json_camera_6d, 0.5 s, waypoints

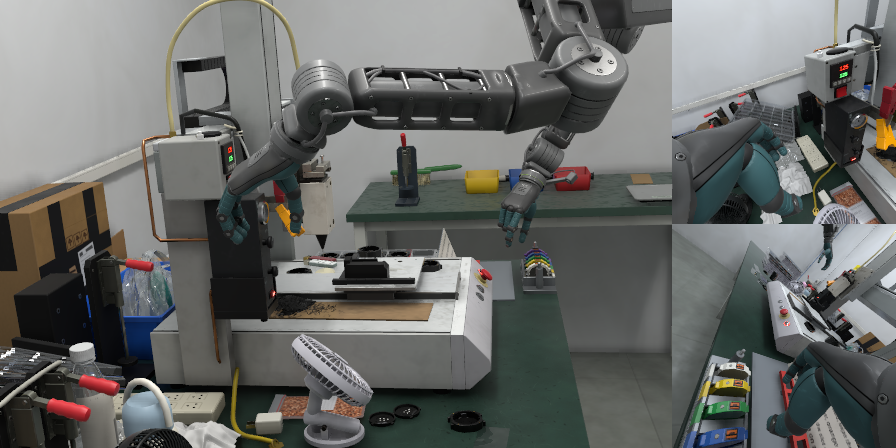R 432 37 1919, -12 96 25, -65 12 -75, 33, tips 15 14 125, 15 80 126, 6 43 74, -10 40 66. L -95 2 1118, 12 83 54, 99 -3 -17, 60, tips 15 -9 125, 21 -84 125, 5 -84 125, -13 -85 122. Base. Camera 629, -7 -97 -24
{"right": {"position": [0.432, 0.037, 1.919], "rotation": [0.755, 0.254, -0.605, -0.645, 0.120, -0.754], "gripper": 0.033, "thumb": [0.015, 0.014, 0.125], "index": [0.015, 0.080, 0.126], "middle": [0.006, 0.043, 0.074], "ring": [-0.010, 0.040, 0.066]}, "left": {"position": [-0.095, 0.002, 1.118], "rotation": [0.121, -0.552, 0.825, 0.985, -0.034, -0.167], "gripper": 0.060, "thumb": [0.015, -0.009, 0.125], "index": [0.021, -0.084, 0.125], "middle": [0.005, -0.084, 0.125], "ring": [-0.013, -0.085, 0.122]}, "base": [0.000, 0.000, 0.000]}

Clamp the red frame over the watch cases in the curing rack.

{"right": {"position": [0.383, 0.046, 1.926], "rotation": [0.281, 0.266, -0.922, -0.959, 0.048, -0.278], "gripper": 0.033, "thumb": [0.015, 0.013, 0.124], "index": [0.015, 0.080, 0.126], "middle": [0.006, 0.043, 0.074], "ring": [-0.010, 0.040, 0.065]}, "left": {"position": [-0.095, 0.002, 1.118], "rotation": [0.121, -0.552, 0.825, 0.985, -0.034, -0.167], "gripper": 0.060, "thumb": [0.015, -0.009, 0.125], "index": [0.021, -0.084, 0.125], "middle": [0.005, -0.084, 0.125], "ring": [-0.013, -0.085, 0.122]}, "base": [0.000, 0.000, 0.000]}
